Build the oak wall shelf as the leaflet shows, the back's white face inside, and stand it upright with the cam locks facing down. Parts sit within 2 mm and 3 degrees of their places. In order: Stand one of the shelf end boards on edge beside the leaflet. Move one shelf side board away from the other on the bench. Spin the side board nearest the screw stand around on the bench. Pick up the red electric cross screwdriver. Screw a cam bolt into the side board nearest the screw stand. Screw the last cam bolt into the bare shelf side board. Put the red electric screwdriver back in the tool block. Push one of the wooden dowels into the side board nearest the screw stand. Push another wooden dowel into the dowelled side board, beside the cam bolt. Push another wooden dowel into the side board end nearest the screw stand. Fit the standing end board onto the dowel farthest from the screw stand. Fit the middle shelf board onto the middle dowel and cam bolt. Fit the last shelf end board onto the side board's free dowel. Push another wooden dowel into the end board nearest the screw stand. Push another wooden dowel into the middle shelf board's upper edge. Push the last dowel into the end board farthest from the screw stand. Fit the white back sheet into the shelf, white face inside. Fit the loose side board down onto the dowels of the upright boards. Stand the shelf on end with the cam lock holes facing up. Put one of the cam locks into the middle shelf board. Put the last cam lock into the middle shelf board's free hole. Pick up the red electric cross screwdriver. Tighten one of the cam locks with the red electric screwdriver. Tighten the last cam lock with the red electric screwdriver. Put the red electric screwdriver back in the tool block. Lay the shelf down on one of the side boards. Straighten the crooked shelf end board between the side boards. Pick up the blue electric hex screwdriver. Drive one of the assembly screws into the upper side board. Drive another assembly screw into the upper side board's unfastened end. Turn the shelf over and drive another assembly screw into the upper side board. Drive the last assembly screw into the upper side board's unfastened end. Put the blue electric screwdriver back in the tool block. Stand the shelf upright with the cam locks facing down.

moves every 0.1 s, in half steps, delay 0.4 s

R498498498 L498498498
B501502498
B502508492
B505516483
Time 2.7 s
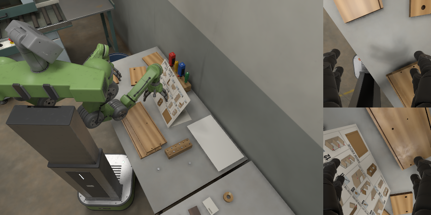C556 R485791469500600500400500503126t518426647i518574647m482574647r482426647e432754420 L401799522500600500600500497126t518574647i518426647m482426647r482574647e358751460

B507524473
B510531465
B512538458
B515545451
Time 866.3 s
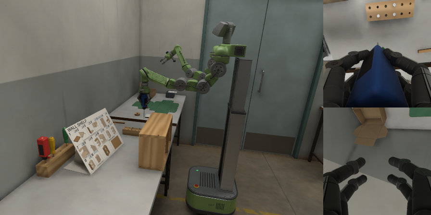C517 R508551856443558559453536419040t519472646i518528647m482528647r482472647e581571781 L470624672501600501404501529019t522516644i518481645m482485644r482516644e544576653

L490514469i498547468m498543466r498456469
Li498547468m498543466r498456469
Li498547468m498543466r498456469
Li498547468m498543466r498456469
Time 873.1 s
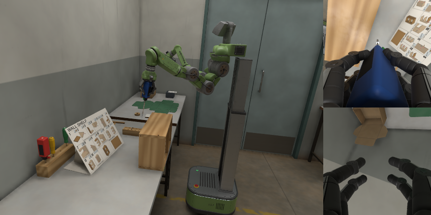C517 R508551856443558559453536419040t519472646i518528647m482528647r482472647e581571781 L481578582486599508403488479019t522516644i518481645m482486644r482516644e553548610

L535490420499482493500i498547468m498543464r498456469
L525494441498486494500i498547468m498543464r498456469
L520500448497486493500i498547468m498543464r498456469
L522506438495482491500i498547468m498543464r498456469
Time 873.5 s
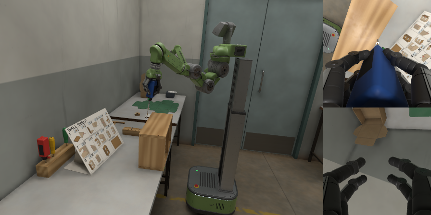C517 R508551856443558559453536419040t519472646i518528647m482528647r482472647e580571781 L489572561488599507407491465019t522516644i518481645m482486644r482516644e554542599

L523512433494480489500i498547468m498543464r498456469
L522518428494480487500i498547468m498543464r498456469
L515514449495486491500i498547468m498543464r498456469
L508506478496494495500i498547468m498543464r498456469
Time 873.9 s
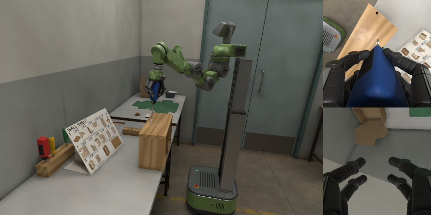C517 R508551856443558559453537419040t519472646i518528647m482528647r482472647e580571781 L494573547493600505411496454019t522516644i518481645m482486644r482516644e554538591

L504498499i498547468m498543464r498456469
Li498547468m498543464r498456469
Li498547468m498543464r498456469
Li498547468m498543464r498456469
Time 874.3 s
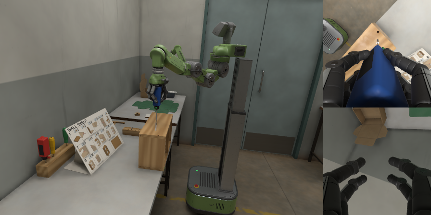C517 R508551856443558559453537420040t519472646i518528647m482528647r482472647e580571781 L498577534501600502417502444019t522516644i518481645m482486644r482516644e552537583

Li498547468m498543464r498456469
L503496503i498547468m498544464r498456469
L501494504i498547468m498544464r498456470
Li498547468m498543464r498456470
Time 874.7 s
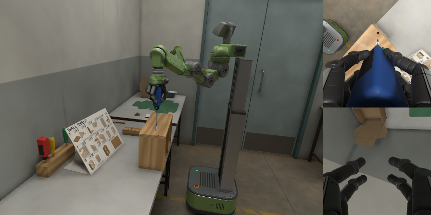C517 R508551856443558559453536419040t519472646i518528647m482528647r482472647e580571781 L498576534501600501417502444019t522516644i518481645m482486644r482516644e551537583

Li498547468m498543464r497456469
Li498547468m498544464r497456469
L507496502i498547468m498544464r497456470
L511500494i497547468m498544464r497456470
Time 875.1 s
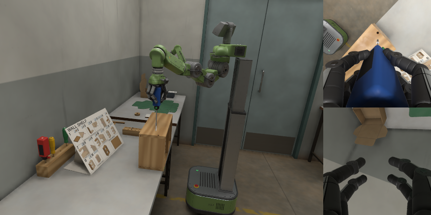C517 R508551856443558559453537420040t519472646i518528647m482528647r482472647e580571781 L497576534501600501417502444019t522516644i518481645m482486644r482516644e551537583

L516504487i497547468m498543464r497456469
L519504485501500502500i497547468m498544464r497456470
L519504485500500503500i497547468m498544464r497456470
L519504485i497547468m498544464r497456470
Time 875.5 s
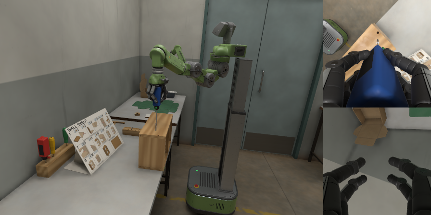C517 R508551856443558559453537419040t519472646i518528647m482528647r482472647e580571781 L498576534501600501417501444019t522516644i518481645m482486644r482516644e551537583

L517504486i497547469m498544464r497456470
Li497547469m498544464r497456470
Li497547469m498544464r497456470
L504496502i497547469m498544464r497456470
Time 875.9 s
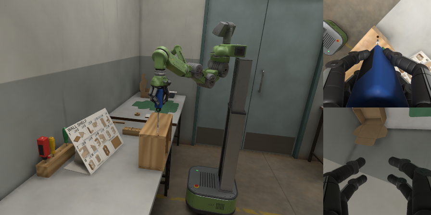C517 R508551856443558559453537420040t519472646i518528647m482528647r482472647e580571781 L501578531500600502417501444019t522516644i518481645m482486644r482516644e553539581

L504496502i497547469m498544464r497456470
Li497547469m498544464r497456470
L504498502i497547469m498544464r497456470
L504502502i497547469m498544464r497456470
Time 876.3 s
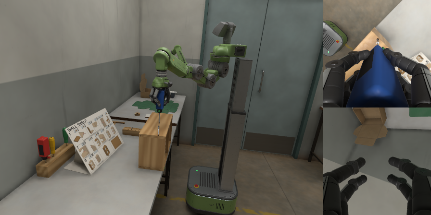C517 R508551856443558559453537420040t519472646i518528647m482528647r482472647e580571781 L502579529500600502417501444019t522516644i518481645m482486644r482516644e554540580

L504504502i497547469m498544464r497456470
L503504503i497547469m498544464r497456470
L503506503i497547469m498544464r497456470
L503506503i497547469m498544464r497456470
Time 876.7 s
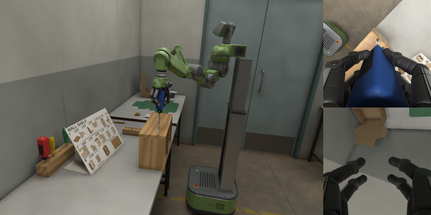C517 R508551856443558559453537419040t519472646i518528647m482528647r482472647e580571781 L502580529500600501417501444019t522516644i518481645m482486644r482516644e554541580

L504508502i497547469m498544464r497456470
L504510502i497547469m498544464r497456470
L504512502i497547469m498544464r497456470
L503510503i497547469m498544464r497456470
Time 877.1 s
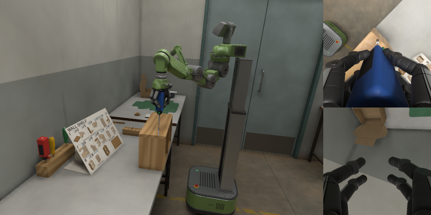C517 R508551856443558559453537420040t519472646i518528647m482528647r482472647e580571781 L502582529500600501417501444019t522516644i518481645m482486644r482516644e554542580

L503506503i497547469m498544464r497456470
Li497547469m498544464r497456470
Li497547469m498544464r497456470
L504502502i497547469m498544464r497456470
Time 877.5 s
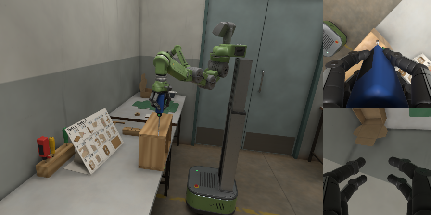C517 R508551856443558559453537419040t519472646i518528647m482528647r482472647e580571781 L502585529500600501417501444019t522516644i518481645m482486644r482516644e554545580

R502498499 Li497547469m498544464r497456470
L503504500i497547469m498544464r497456470
Li497547469m498544464r497456470
Li497547469m498543464r497456470
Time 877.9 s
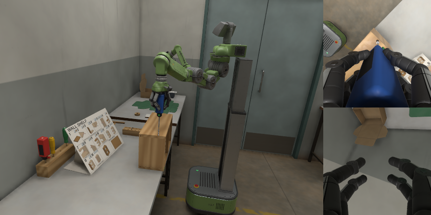C517 R508551856443558559453536419040t519472646i518528647m482528647r482472647e580571781 L502585529500600501417500444019t522516644i518481645m482486644r482516644e554546580

Li497547469m498543464r497456470
L503504500i497547469m498543464r497456470
Li497547469m498543464r497456470
Li497547469m498543464r497456470
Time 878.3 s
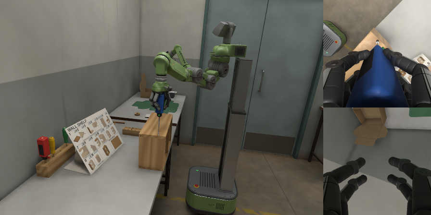C517 R508551856443558559453536419040t519472646i518528647m482528647r482472647e580571781 L502585529500600501418500443019t523516644i518481645m482486644r482516644e554546580

Li497547469m498543464r497456470
Li497547469m498543464r497456470
Li497547469m498543464r497456470
Li497547469m498543464r497456470
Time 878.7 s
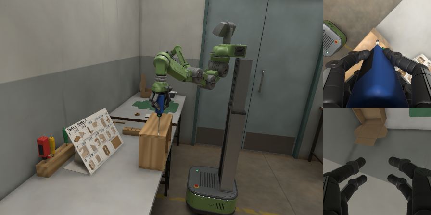C517 R508551856443558559453536419040t519472646i518528647m482528647r482472647e580571781 L502585529500600501418500443019t523516644i518481645m482486644r482516644e554546580

L504504502i497547469m498543464r497456470
L504506502i497547469m498543464r497456470
L503508500i497547469m498543464r497456470
L503510500i497547468m498543464r497456470
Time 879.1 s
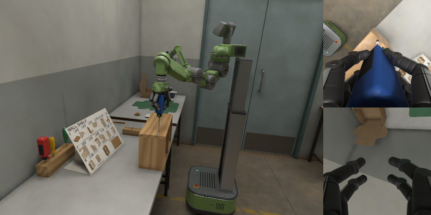C517 R508551856443558559453536419040t519472646i518528647m482528647r482472647e580571781 L502586529500600501418501443019t523516644i518481645m482486644r482516644e554546580

L503512500i497547469m498543464r497456470
L504514502i497547469m498543464r497456470
L504518505i497547469m498543464r497456470
L504518505i497547469m498543464r497456470
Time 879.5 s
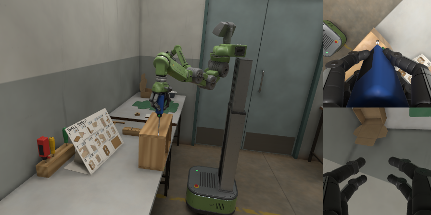C517 R508551856443558559453536419040t519472646i518528647m482528647r482472647e580571781 L502586529500600501418500443019t523516644i518481645m482486644r482516644e554547580

L504520505i497547468m498543464r497456470
L503520503i497547468m498543464r497456470
L503520503503502497500i497547469m498543464r497456470
Li497547469m498543464r497456470
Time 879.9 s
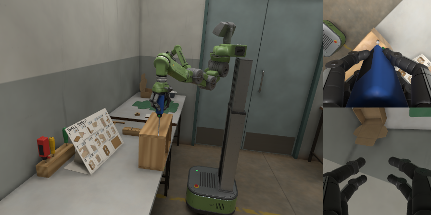C517 R508551856443558559453536419040t519472646i518528647m482528647r482472647e580571781 L502586530499600501418500443019t523516644i518481645m482486644r482516644e554548581

L501520502i497547469m498543464r497456470
Li497547469m498543464r497456470
L504520502i497547469m498543464r497456470
L503520500i497547469m498543464r497456470
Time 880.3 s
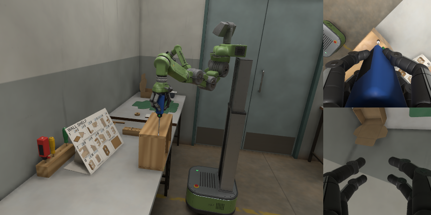C517 R508551856443558559453536419040t519472646i518528647m482528647r482472647e580571781 L502587530499600500418499443019t523516644i518481645m482486644r482516644e554549581

L503520500t496470483i497547468m498543464r497456470
Li497547468m498543464r497456470
L503520500i497547469m498543464r497456470
L503520500i497547469m498543464r497456470
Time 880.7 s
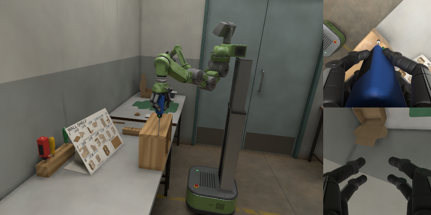C517 R508551856443558559453536419040t519472646i518528647m482528647r482472647e580571781 L502587530499600500418499442019t523516644i518481645m482486644r482516644e554549582

Li497547469m498543464r497456470
L501520502i497547468m498543464r497456470
L501520502i497547468m498543464r497456470
Li497547468m498543464r497456470
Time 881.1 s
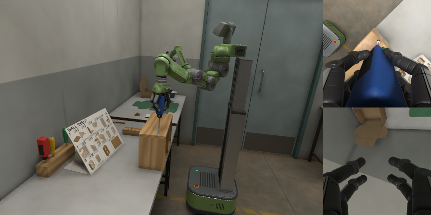C517 R508551856443558559453536419040t519472646i518528647m482528647r482472647e580571781 L502587530499600500418499442019t523516644i518481645m482486644r482516644e554549582

L503520500i497547469m498543464r497456470
Li497547469m498543464r497456470
L504520502i497547468m498543464r497456470
Li497547468m498543464r497456470
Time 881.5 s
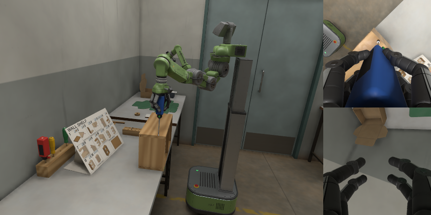C517 R508551856443558559453536419040t519472646i518528647m482528647r482472647e580571781 L502588530499600500419499442019t523516644i518481645m482486644r482516644e554549582

L503520500i498547468m498543464r497456470
Li498547468m498543464r497456470
L501520502i498547468m498543464r498456470
Li498547468m498543464r498456470
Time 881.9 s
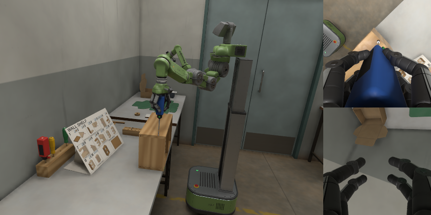C517 R508551856443558559453536419040t519472646i518528647m482528647r482472647e580571781 L502588530499600500419499442019t523516644i518481645m482486644r482516644e554550582

Li498547468m498543464r498456470
L503520500i498547468m498543464r498456470
Li498547468m498543464r498456470
L504520502i498547468m498543464r498456470
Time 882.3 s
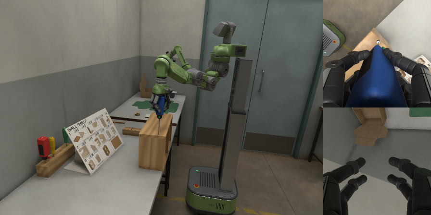C517 R508551856443558559453536419040t519472646i518528647m482528647r482472647e580571781 L502589530499600500419499442019t523516644i518481645m482486644r482516644e554550582

Li498547468m498543464r498456470
L501520502i498547468m498543464r498456470
Li498547468m498543464r498456470
L503520500i498547468m498543464r498456470
